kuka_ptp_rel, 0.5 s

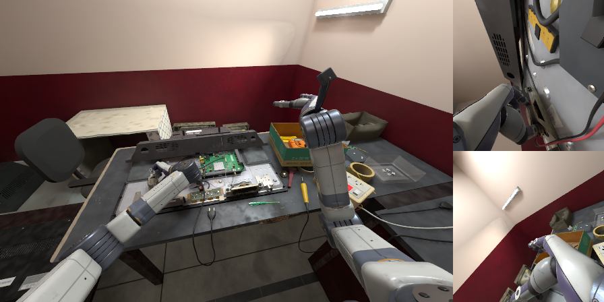R joints 37 28 -5 131 -6 -92 109, 584 -326 394, 95 23 -18, 24 -97 2, 96, tips 15 -11 123, 21 105 125, 4 105 125, -13 105 122, -28 104 103. L joints 49 12 -60 76 -21 -110 25, 624 217 56, -13 83 -54, -98 -19 -5, 22, tips 15 -19 124, 16 -70 125, 6 -44 66, -10 -40 59, -21 -40 53. Torso joints 619. Base. Camera 134 -17 582, 76 -15 -63, -19 -98 0

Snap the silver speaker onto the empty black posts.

R: PTP_REL {A1 -1.49, A2 2.05, A3 -2.63, A4 1.42, A5 2.79, A6 1.69, A7 -4.75}
R: GRIP(55.2)
R: SET_thumb({thumb_x 0.2, thumb_y 20.7, thumb_z 0.2})
R: SET_index({index_x -0.1, index_y -20.6, index_z 0.3})
R: SET_middle({middle_x 0.1, middle_y -19.1, middle_z 0.0})
R: SET_ring({ring_x 0.1, ring_y -19.3, ring_z 0.0})
R: SET_little({little_x 1.1, little_y -12.5, little_z 5.4})
L: PTP_REL {A1 2.83, A2 3.84, A3 2.68, A4 8.19, A5 11.07, A6 -0.02, A7 -14.57}
L: GRIP(7.6)
L: SET_middle({middle_x 0.0, middle_y -1.0, middle_z -1.4})
L: SET_ring({ring_x -1.0, ring_y -0.7, ring_z -0.4})
